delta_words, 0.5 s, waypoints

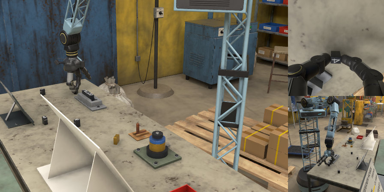R -372 613 1757, 2 100 5, 25 -5 97, 19, tips 0 -23 176, 30 124 157, 0 20 178, -30 124 158. Camera 651, 0 35 94, 100 0 0

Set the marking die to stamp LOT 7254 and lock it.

R right 1 up 22 ccw 3 close 18t500513495i500485512m500480491r500486511
